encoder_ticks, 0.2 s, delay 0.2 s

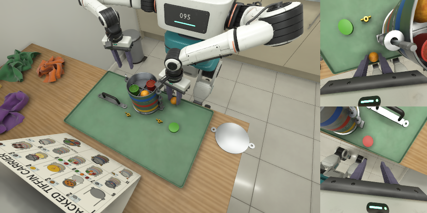R joints 105 64 -93 130 -78 93 -129, 339 -246 82, 0 0 -100, 26 -97 0, 55. L joints 121 18 -124 109 -67 61 67, 394 68 27, 0 0 -100, -15 -99 0, 37. Torso joints 305. Base. Camera 782 253 679, -42 -30 -85, -47 88 -7
3243,2779,985,3523,1157,3112,576,55,3423,2255,643,3291,1291,2746,2816,37,305,0,0,2048

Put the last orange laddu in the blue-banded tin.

3243,2779,985,3524,1157,3112,576,55,3436,2262,654,3290,1305,2762,2809,32,305,0,0,2048
